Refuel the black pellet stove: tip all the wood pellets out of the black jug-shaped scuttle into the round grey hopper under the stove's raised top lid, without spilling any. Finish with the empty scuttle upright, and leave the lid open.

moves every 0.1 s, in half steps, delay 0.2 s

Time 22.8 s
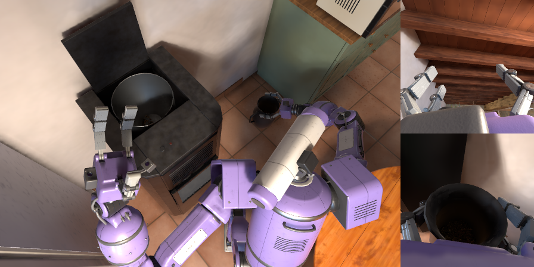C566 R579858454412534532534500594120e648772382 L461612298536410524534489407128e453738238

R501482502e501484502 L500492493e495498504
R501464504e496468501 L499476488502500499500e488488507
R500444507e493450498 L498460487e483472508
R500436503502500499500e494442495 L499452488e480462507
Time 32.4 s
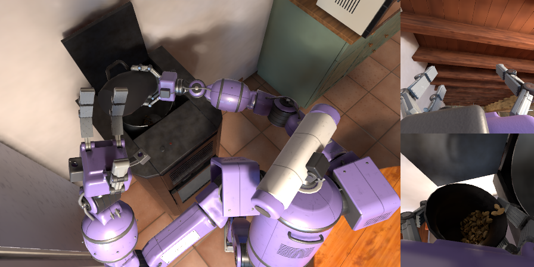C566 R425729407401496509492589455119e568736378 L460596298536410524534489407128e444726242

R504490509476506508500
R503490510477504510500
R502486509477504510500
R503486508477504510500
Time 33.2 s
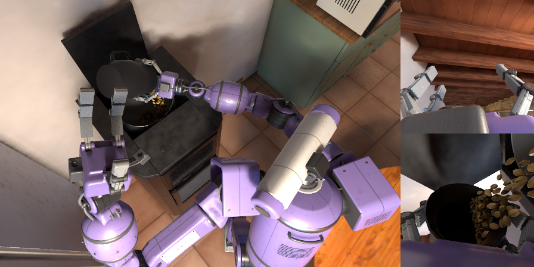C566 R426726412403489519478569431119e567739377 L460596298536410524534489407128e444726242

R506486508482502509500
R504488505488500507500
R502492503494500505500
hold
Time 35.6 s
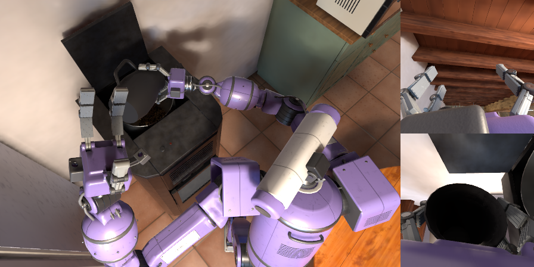C566 R436719402401489500490598481119e579740383 L460596298536410524534489407128e444726242

R530486483530494497500e526496511
R530486483529494498500e526492511
R528484481529494498500
R528484481530492497500
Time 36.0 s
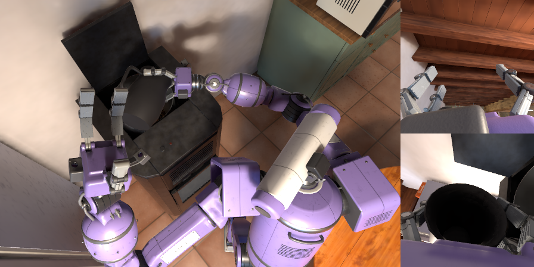C566 R443717398400494493493599507119e586739385 L460596298536410524534489407128e444726242

R528486484530494497500
R531486484530494500500
R531486484529494498500
R531486484530494497500
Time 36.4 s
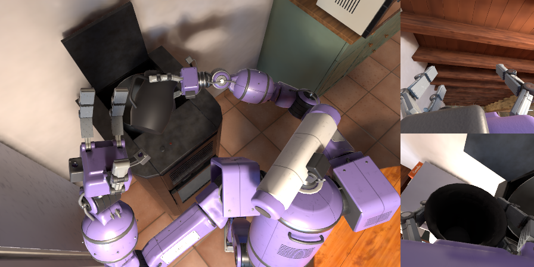C566 R449715394401499487495594534119e591736387 L460596298536410524534489407128e444726242

R531486482530494497500
R531488484530494497500
R531488484530492497500
R529486486530494497500
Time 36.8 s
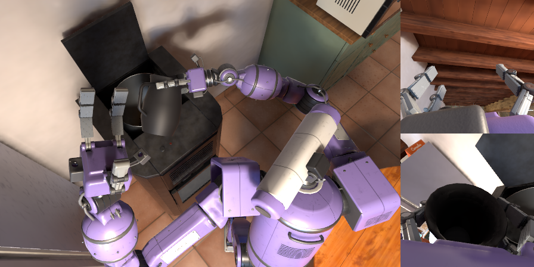C566 R456713391402506483495582557119e598731389 L460596298536410524534489407128e444726242

R528488487530494497500
R526492485530494497500
R526492488530494497500
R525494486532494496500
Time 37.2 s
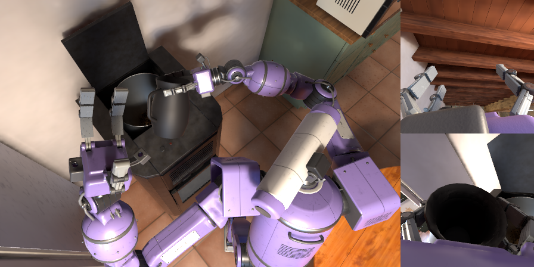C566 R462711388403514481494563577119e603726391 L460596298536410524534489407128e444726242

R524494489532496496500
R522498489532496496500
R522498489532496496500
R520500493529496496500
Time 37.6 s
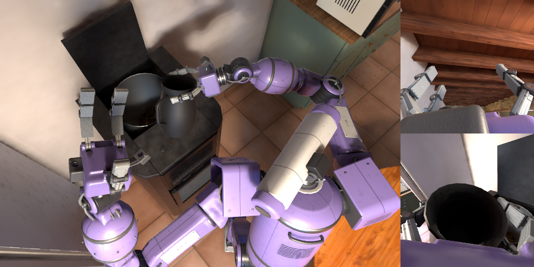C566 R467710386404521482492544590119e607722391 L460596298536410524534489407128e444726242

R517500492526496495500
R515502494526496495500
R515502494526496495500
R516504495525496496500
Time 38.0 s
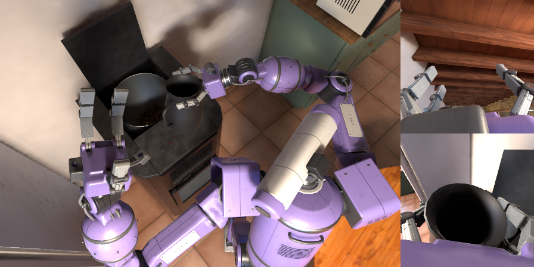C566 R471711383405529485490518598119e612715392 L460596298536410524534489407128e444726242

R514510495522496496500
R509526496515498496500
R504540499
R503540500502498499500
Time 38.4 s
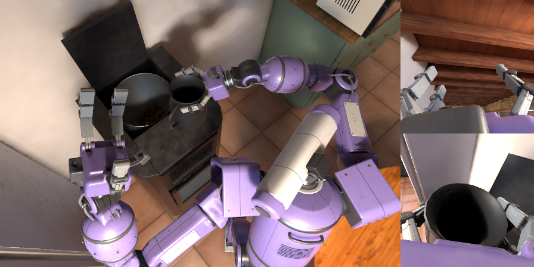C566 R474713382407534489488499599119e614712392 L461596298536410524534489407128e444726242

R502532499
R500520500500500500500
R502516499
R502506499
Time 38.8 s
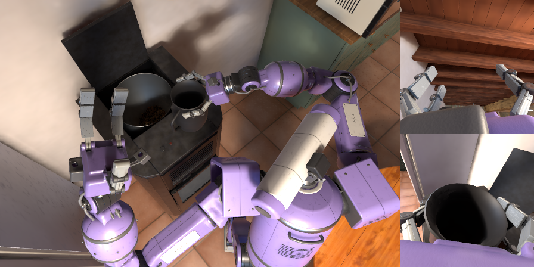C566 R474722383407535489487498599119e615717392 L460596298536410524534489407128e444726242

hold
hold
R502498499
hold
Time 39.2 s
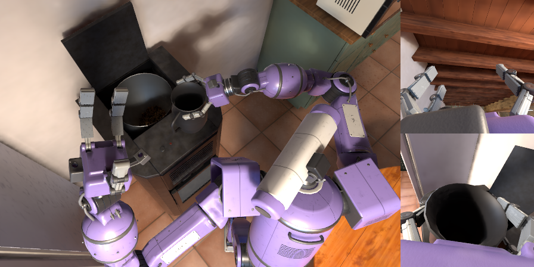C566 R474723382407535489487498599119e615718392 L460596298536410524534489407128e444726242

hold
hold
R500500500500500500510
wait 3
R503500500
R507498500
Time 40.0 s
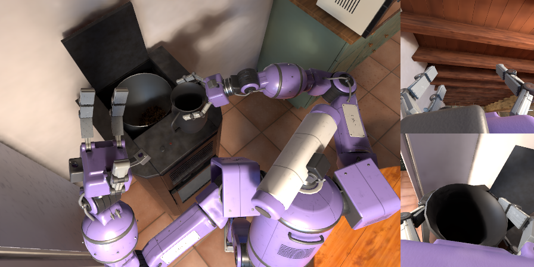C566 R474723382407535489487498599128e615718392 L461596298536410524534489407128e444726242

R513496500
R527490502
R540482503
R554474505
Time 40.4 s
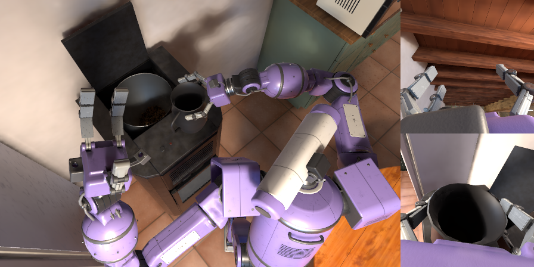C566 R476723383407535489487497599128e616718392 L460596298536410524534489407128e444726242

R562470506
R569456509
R572446509500500500500
R569436509
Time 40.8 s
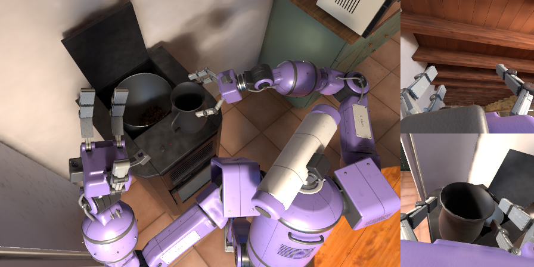C566 R489716384407534489488498599128e630716390 L461596298536410524534489407128e444726242

R562430506
R546436505
R528450504
R511470502
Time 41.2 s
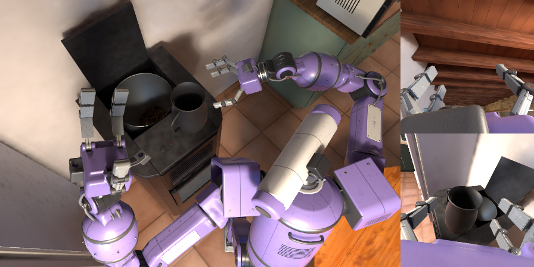C566 R502704385407534490488497599128e638712388 L461596298536410524534489407128e444726242

R503488500
hold
hold
hold
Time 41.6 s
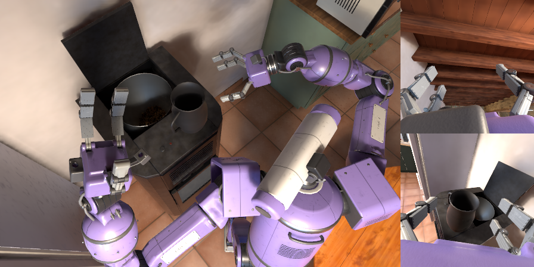C566 R506697386407534489488497599128e641709387 L461596298536410524534489407128e444726242

hold
R498502501
hold
hold
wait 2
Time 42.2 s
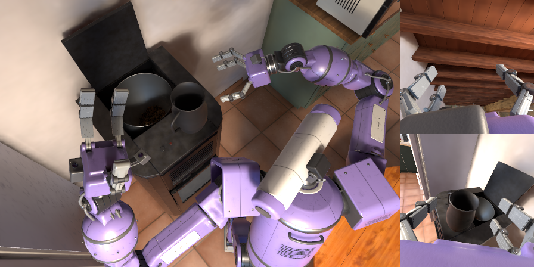C566 R506697386407534489488497599128e640710387 L461596298536410524534489407128e444726242

hold
hold
hold
hold
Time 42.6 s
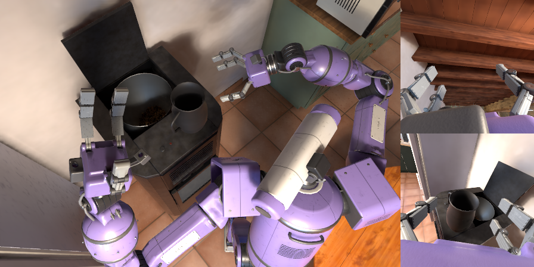C566 R506697386407534489488497599128e640710387 L461596298536410524534489407128e444726242

hold
hold
hold
hold
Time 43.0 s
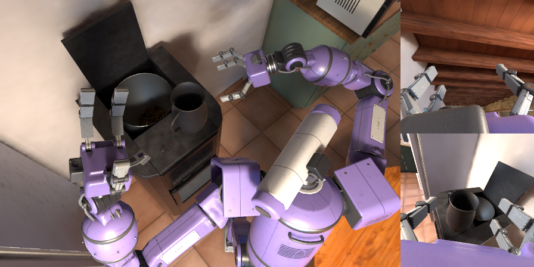C566 R506697386407534489488497599128e640710387 L461596298536410524534489407128e444726242

done
